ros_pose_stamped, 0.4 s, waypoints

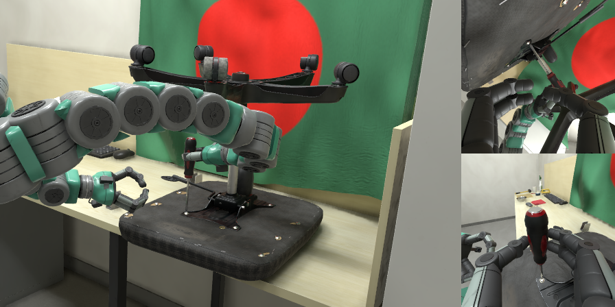R 783 -346 242, 39 88 -26, 91 -41 -2, 25, tips 0 -21 144, 12 21 146, -12 21 145. L 683 -266 157, 75 -65 -13, 57 53 63, 12, tips 0 15 129, 12 -14 130, -12 -14 130. Camera -406 -931 591, 90 36 -25, 39 -92 7
right_pose: {position: {x: 0.7833, y: -0.3461, z: 0.2422}, orientation: {x: -0.671, y: -0.427, z: -0.505, w: 0.336}}
right_gripper: {position: 0.0249}
right_thumb: {thumb_x: 0.0000, thumb_y: -0.0211, thumb_z: 0.1444}
right_index: {index_x: 0.0115, index_y: 0.0212, index_z: 0.1458}
right_middle: {middle_x: -0.0115, middle_y: 0.0205, middle_z: 0.1454}
left_pose: {position: {x: 0.6827, y: -0.2664, z: 0.1566}, orientation: {x: 0.483, y: 0.575, z: -0.011, w: 0.661}}
left_gripper: {position: 0.0123}
left_thumb: {thumb_x: 0.0000, thumb_y: 0.0153, thumb_z: 0.1292}
left_index: {index_x: 0.0115, index_y: -0.0143, index_z: 0.1302}
left_middle: {middle_x: -0.0115, middle_y: -0.0139, middle_z: 0.1303}

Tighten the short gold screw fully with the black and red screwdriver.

right_pose: {position: {x: 0.7819, y: -0.3479, z: 0.2417}, orientation: {x: -0.670, y: -0.426, z: -0.506, w: 0.336}}
right_gripper: {position: 0.0103}
right_thumb: {thumb_x: 0.0000, thumb_y: 0.0067, thumb_z: 0.1314}
right_index: {index_x: 0.0115, index_y: -0.0024, index_z: 0.1359}
right_middle: {middle_x: -0.0115, middle_y: -0.0008, middle_z: 0.1364}
left_pose: {position: {x: 0.6827, y: -0.2664, z: 0.1565}, orientation: {x: 0.482, y: 0.575, z: -0.010, w: 0.661}}
left_gripper: {position: 0.0124}
left_thumb: {thumb_x: 0.0000, thumb_y: 0.0154, thumb_z: 0.1292}
left_index: {index_x: 0.0115, index_y: -0.0144, index_z: 0.1302}
left_middle: {middle_x: -0.0115, middle_y: -0.0139, middle_z: 0.1302}
